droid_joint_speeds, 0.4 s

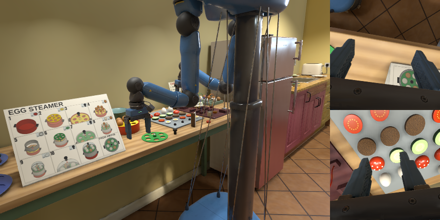R joints -29 3 120 1 -114 39, 410 -32 158, 14 9 -99, 17 98 11, 47. L joints 82 -6 122 0 -115 -82, 121 513 107, 0 0 -100, 0 100 0, 94. Torso joints 809. Base. Camera -660 987 446, 75 -61 -25, -64 -77 -5

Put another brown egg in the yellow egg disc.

[0.61, -0.34, 0.49, 0.00, 0.01, -0.99, 0.50, 0.00, 0.00, 0.00, 0.00, 0.00, 0.00, 0.00, 0.000, 0.000, 0.000, 0.000]
